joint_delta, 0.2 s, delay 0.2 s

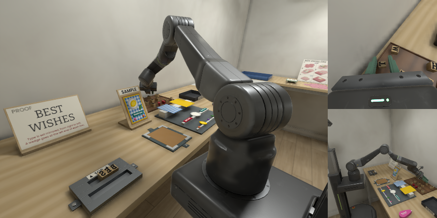R joints 18 72 41 131 -24 61, 859 -289 56, 59 -52 -62, -66 -75 0, 32. Torso joints 472. Base. Camera -80 370 380, 71 -60 -37, -64 -77 4

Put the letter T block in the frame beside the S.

R499501501496502505500 B500500500
